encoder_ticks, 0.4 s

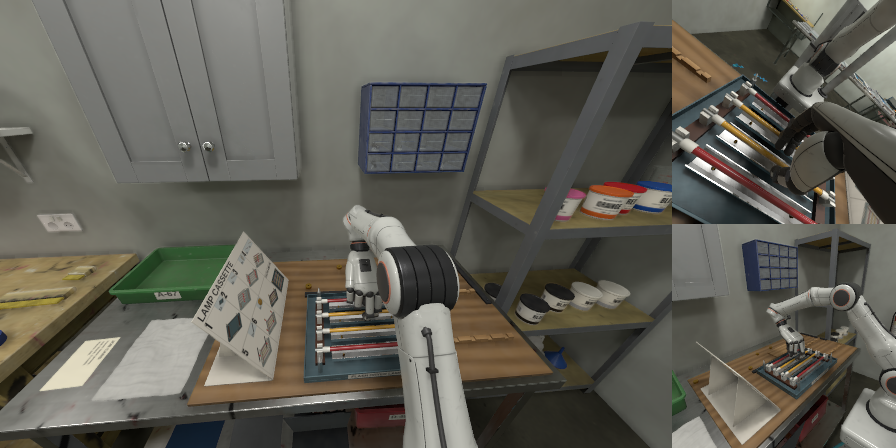R joints -2 33 76 -50 136 128, 557 1 87, 1 3 -100, -100 -3 -1, 30, tips 21 41 176, 33 92 178, 9 92 178, -14 57 92, -31 56 82. Torso joints 435. Base. Head -5 28. Camera 33 149 680, 88 -7 -46, -8 -100 0
2027,2424,2916,1477,3600,3503,30,21,41,176,33,92,178,9,92,178,-14,57,92,-31,56,82,435,0,0,2048,1995,2362

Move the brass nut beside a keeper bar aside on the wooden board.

1974,2449,2842,1336,3692,3323,34,21,39,176,33,93,178,9,94,177,-14,57,93,-30,55,84,435,0,0,2048,1995,2362
